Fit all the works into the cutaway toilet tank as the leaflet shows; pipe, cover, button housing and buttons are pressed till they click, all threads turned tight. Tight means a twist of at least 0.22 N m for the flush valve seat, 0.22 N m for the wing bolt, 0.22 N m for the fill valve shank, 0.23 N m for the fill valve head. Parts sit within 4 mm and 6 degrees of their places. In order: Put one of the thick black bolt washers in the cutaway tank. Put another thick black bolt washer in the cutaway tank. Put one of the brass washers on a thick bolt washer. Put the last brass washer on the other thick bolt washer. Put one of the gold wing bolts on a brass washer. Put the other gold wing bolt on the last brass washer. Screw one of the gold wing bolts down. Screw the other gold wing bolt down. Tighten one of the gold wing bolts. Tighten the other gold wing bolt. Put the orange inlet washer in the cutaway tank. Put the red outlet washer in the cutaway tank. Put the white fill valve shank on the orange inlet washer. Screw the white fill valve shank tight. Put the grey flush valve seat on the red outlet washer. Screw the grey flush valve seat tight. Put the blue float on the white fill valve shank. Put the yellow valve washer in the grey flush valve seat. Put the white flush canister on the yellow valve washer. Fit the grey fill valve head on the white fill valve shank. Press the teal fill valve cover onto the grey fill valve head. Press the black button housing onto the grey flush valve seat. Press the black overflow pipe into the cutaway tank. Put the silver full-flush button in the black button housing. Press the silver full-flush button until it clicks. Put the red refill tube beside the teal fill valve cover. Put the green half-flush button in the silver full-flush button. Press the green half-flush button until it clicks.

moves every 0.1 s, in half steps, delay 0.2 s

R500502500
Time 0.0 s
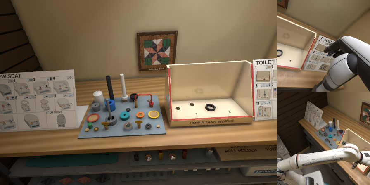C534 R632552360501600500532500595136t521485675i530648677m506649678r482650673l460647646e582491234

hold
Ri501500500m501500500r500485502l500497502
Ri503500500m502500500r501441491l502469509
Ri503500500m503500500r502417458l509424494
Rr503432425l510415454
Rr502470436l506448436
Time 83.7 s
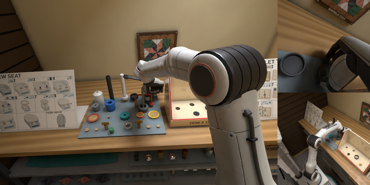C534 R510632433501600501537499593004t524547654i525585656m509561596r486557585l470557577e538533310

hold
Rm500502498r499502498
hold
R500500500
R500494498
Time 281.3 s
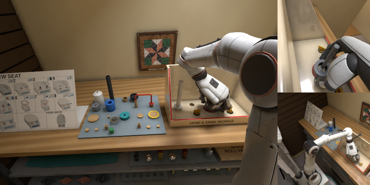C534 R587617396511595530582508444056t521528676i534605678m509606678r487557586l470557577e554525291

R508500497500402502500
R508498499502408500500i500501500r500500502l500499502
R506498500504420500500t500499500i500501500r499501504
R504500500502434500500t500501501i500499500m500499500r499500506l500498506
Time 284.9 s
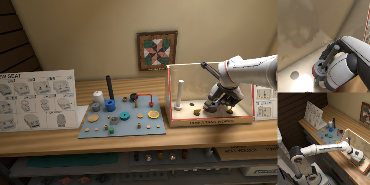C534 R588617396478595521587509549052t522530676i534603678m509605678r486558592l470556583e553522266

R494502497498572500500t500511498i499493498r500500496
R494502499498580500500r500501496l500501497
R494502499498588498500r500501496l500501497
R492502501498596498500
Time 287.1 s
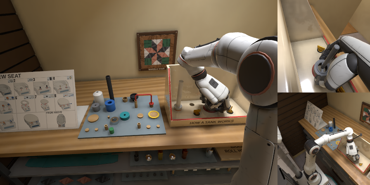C534 R587617396514595529574509434052t522530676i534602678m509605678r486561579l469560572e554526297

R506502498500426500500t500498500i500501500m500502500
R508500497500408502500t500498500i500502500m500502500
R508498497502404502500t500497500i500503500m500503500r499500500l501500500
R506500500502410500500m500502500
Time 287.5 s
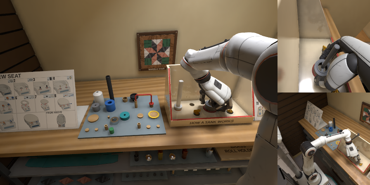C534 R587617396500595531595510470056t522528677i534605678m509607678r487560580l468560572e555523281

R506500501502420500500t499498500r499500504l501500502
R506500501502432500500m500499500r500498505l502497505
R506498500504448500500t499505500i499495500m500494500r500497513l502496512
R504498502504464500500
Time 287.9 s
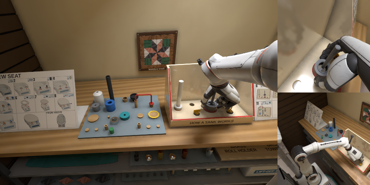C534 R587618396481595524594511532061t522526677i535607678m509609678r486560582l468560573e554522268

R502500500502480500500i499495500m500499499
R502500500502490500500t500501500i500499500m500498499
R500500500502500500500t500505499i500497499m500495498r500500499l500500499
R500500498500512500500t501510498i500495499m500493499r500500496l501500496
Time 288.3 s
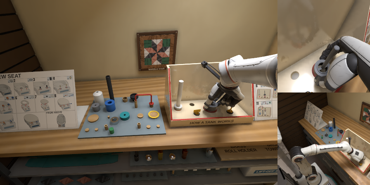C534 R588617396475595520584511554055t521529677i534604678m509606678r486557593l470556584e553522267

R498502498500528500500t501512498i499494499m499493499
R496502496500544500500r500500496l501501496
R496502496500558500500t501512498i499494499m499492498r500500496l501501496
R496502496498570500500t501511498m500492498r500501496
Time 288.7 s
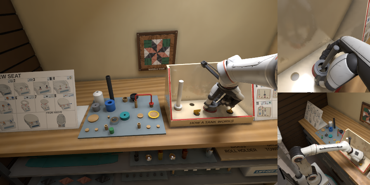C534 R588617396478595523590510542052t521530676i534603678m509605678r486557590l470556581e554522267

R494502497498580498500r500501496l500501497
R492502499498590498500t500511498r500501496l500501497
R492502501498596500500t500510498m500494498
R492502501498586500500t500505499i500497499m500497499r499500500l501500500
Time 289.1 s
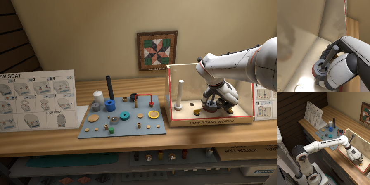C534 R588617396494595532599510489052t522530676i534603678m509605678r486558585l470557576e555523279

R492502501498566500500t501500500i500501500m500501500r500500502l500499502
R496502500498524502500t500499500i500501500m500501500
R502502498498478502500t500498500i500502500m500501500
R506502498498438502500t500497500i500502500m500502500
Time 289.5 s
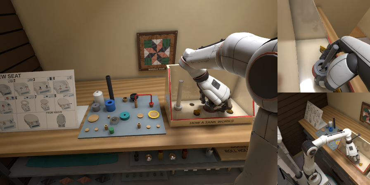C534 R587617396512594531578510438054t522530676i534605678m509606678r486558584l470557576e554526295

R508502497500412502500t500497500i500503500m500503500l501500500
R508500497502404502500
R508498497502408500500t500498500m500501500r500500502l501500502
R506498500502414500500m500499500r500498504
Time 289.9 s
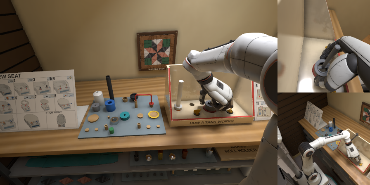C534 R587617396496595531598510481060t522527676i534607678m509609678r486558585l470557577e555522277

R504500502502428500500t499499500r500498504l500500504
R506500501502442500500t499503500i500497500m500496500r499500507l500499506
R506500501504460500500t499505500i500495500m500494500
R504500500504474500500i500495500m500499500
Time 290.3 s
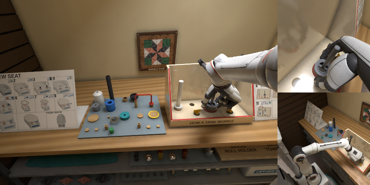C534 R587617396479595523591511539061t522525676i534608678m509609678r487556589l470557580e554522268

R502500500502486500500t500504500i500495500
R500500500t500499500i500499500m500498499
R500502498500510500500t500504500i499498500m500495499r500500499l500500499
R498502496500524500500t501509499i499496499m500493499r500500496l501500496
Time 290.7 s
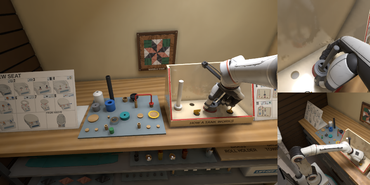C534 R588617396475595520583510555054t521529677i534603678m509607678r486557594l470556584e553522267

R496502496500540500500t501513498i499494499m500493499
R496502496500554500500t501511498r500500496l501501496
R496502496498566498500t500511498i499492499m499491498r500500496l501501496
R494502497498576498500r500501496
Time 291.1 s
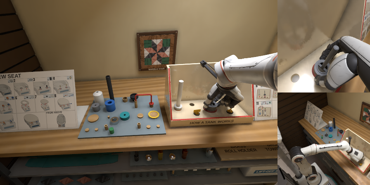C534 R588617396480595525593511535052t522531677i534603678m509605678r486557590l470556581e554522268

R492502499498586500500r500501496l500501497
R492502499498594500500t500512498m500492498r500501496l500501497
R492502501498590500500t500507499i500496499m500496499r500500499l500500499
R492502501498574500500t500501500i500500499m500499500r500500502l501499502
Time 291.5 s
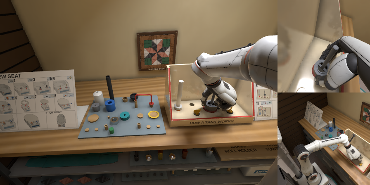C534 R588617396498594533597510476052t522530677i534603678m509605678r486557585l470558577e554523283

R496502500498538500500t500499500i500501500m500501500
R500504500498490502500t500499500i500502500m500502500r500500502
R504502498498448502500t500498500i500502501m500502500
R506502498500418502500t500497500i500502500m500502500
